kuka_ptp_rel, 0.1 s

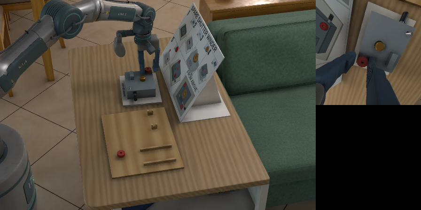R joints -39 63 52 0 65 -52, 604 466 65, 0 -1 -100, -100 -3 0, 34. Torso joints 244. Base. Camera 442 -1268 1239, 10 78 -61, 99 -13 -2

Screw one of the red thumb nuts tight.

PTP_REL {A1 0.26, A2 0.15, A3 -0.29, A4 0.09, A5 0.32, A6 -12.00}
GRIP(33.1)
